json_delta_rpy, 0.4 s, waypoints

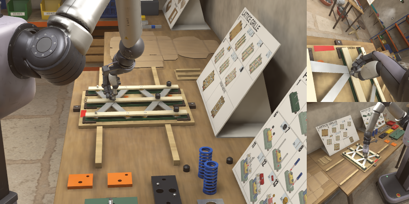R 459 -64 47, -1 0 -100, 50 87 -1, 10, tips 13 28 105, 20 50 105, 5 52 106, -8 35 49. Base. Camera -737 -766 628, 83 39 -40, 43 -90 1

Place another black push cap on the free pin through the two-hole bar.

{"arm": {"grip": 0.26, "thumb": {"thumb_x": 0.0, "thumb_y": -6.7, "thumb_z": 0.0}, "index": {"index_x": -0.1, "index_y": 6.8, "index_z": -0.1}, "middle": {"middle_x": 0.0, "middle_y": 6.5, "middle_z": -0.1}, "ring": {"ring_x": 0.0, "ring_y": -0.5, "ring_z": 1.5}}, "base": {"forward": 0.0, "left": -0.2, "turn_left": 0.0}}
